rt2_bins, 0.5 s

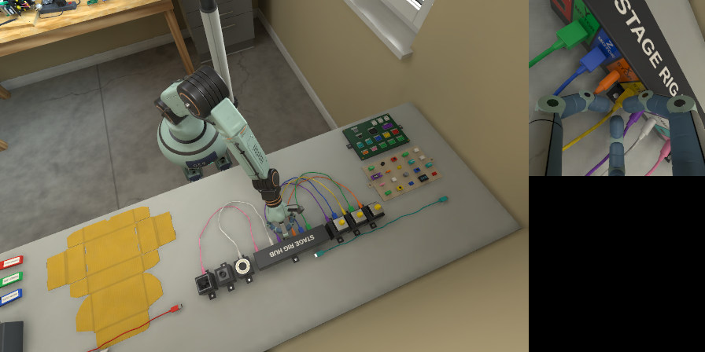R 539 213 37, 59 5 -80, 33 -93 19, 19, tips 0 -18 133, 14 8 133, -15 9 133. Base. Camera 742 89 1019, -42 13 -90, 38 92 -4

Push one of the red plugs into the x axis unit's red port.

0 125 79 185 126 141 190 209 128 129 127 128 128 128 129 127 127 128 128 128
